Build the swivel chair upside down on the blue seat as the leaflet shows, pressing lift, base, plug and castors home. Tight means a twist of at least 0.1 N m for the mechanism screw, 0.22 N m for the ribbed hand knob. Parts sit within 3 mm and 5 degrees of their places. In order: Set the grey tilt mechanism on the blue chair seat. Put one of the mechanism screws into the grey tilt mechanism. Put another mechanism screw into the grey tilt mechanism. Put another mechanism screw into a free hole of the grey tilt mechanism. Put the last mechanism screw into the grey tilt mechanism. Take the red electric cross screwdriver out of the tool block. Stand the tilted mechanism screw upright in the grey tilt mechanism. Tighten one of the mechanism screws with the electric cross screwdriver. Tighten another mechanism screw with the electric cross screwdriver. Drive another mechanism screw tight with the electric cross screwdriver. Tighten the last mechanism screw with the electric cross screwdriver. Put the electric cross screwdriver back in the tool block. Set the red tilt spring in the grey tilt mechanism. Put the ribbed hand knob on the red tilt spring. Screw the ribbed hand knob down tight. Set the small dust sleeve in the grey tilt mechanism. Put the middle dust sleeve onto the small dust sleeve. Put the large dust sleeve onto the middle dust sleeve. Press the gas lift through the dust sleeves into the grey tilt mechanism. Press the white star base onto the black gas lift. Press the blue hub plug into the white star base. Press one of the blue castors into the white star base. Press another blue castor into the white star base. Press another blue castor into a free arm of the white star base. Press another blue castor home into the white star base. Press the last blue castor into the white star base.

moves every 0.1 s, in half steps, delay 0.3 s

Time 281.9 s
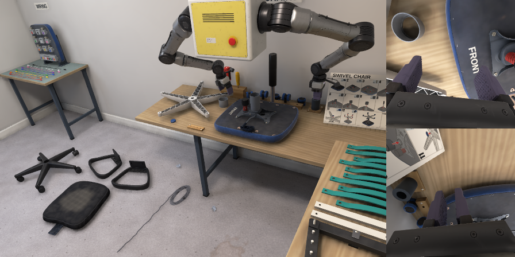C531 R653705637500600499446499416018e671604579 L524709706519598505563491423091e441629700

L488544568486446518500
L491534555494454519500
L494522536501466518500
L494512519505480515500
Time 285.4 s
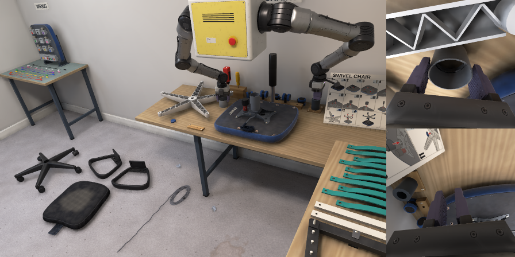C531 R653705637500600499446499416018e671604579 L521735729500600500595500468066e462641699

L527424444495522507500
L535424430493530508500
L539426425493532506500
L539430423496534505500
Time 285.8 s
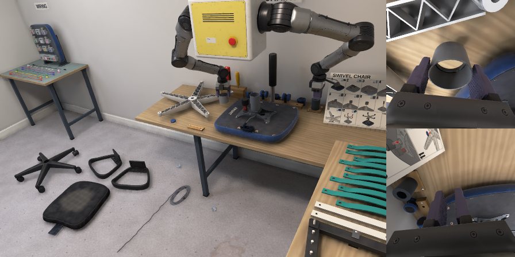C531 R653705637500600499446499416018e671604579 L525720721497600498591502458066e456636702

L539432419496536505500e521496513
L540436417496536505500e529498514
L540438417496536505500
L539440414499538504500
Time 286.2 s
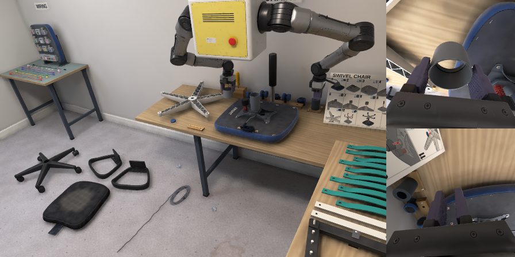C531 R653705637500600499446499416018e671604580 L532706706493600497579504439066e458635704

L537442412499538504500
L536446411500538504500
L536450411502540505500
L536452409503540503500e579516495
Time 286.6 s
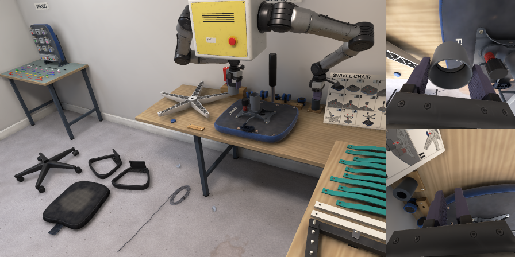C531 R653705637500600499446499416018e671604580 L540692688489599498559505419066e467637705

L536456405503542503500e598500507
L536462405503546503500e620482518
L540472406502550501500e633468519
L542480407499552497500e638458510
